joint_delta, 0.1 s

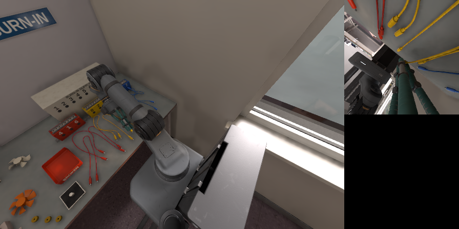R joints 17 -12 60 82 -32 113 -122, 411 -34 56, -80 15 -59, 57 -12 -81, 13. Torso joints 700. Base. Camera -18 111 723, 33 -47 -82, -82 -58 0

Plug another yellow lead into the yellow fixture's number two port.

R529546488476556532543487
